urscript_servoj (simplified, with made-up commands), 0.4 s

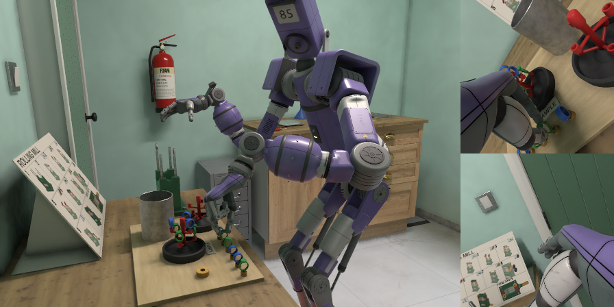R joints 47 5 25 130 40 -88 41, 528 -214 1079, 47 74 -49, 88 -45 16, 96, tips 15 -12 123, 21 106 124, 4 106 125, -13 107 122. L joints 43 51 -23 113 18 -80 26, 506 351 853, -1 36 -93, -100 -2 0, 1, tips 15 -35 124, 16 -58 125, 6 -44 66, -10 -41 57. Torso joints 426. Base. Camera 707 1115 1224, -28 -94 -22, -96 29 -3
right: servoj([0.8172, 0.0956, 0.4282, 2.2676, 0.7033, -1.5280, 0.7222])
right: rq_move(0)
right: set_thumb([0.015, -0.012, 0.123])
right: set_index([0.021, 0.106, 0.124])
right: set_middle([0.004, 0.106, 0.125])
right: set_ring([-0.013, 0.107, 0.122])
left: servoj([0.7435, 0.8834, -0.4012, 1.9690, 0.3186, -1.3895, 0.4578])
left: rq_move(253)
left: set_thumb([0.015, -0.035, 0.124])
left: set_index([0.016, -0.058, 0.125])
left: set_middle([0.006, -0.044, 0.066])
left: set_ring([-0.010, -0.041, 0.057])
set_torso([0.426])
set_base([0.000, 0.000, 0.0000])

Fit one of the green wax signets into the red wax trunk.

right: servoj([0.8156, 0.0953, 0.4287, 2.2663, 0.7037, -1.5265, 0.7206])
left: servoj([0.8345, 0.9060, -0.3902, 2.0335, 0.4223, -1.4672, 0.3836])
left: rq_move(255)
left: set_thumb([0.016, -0.044, 0.121])
left: set_index([0.018, -0.049, 0.123])
left: set_middle([0.006, -0.044, 0.064])
left: set_ring([-0.010, -0.043, 0.056])
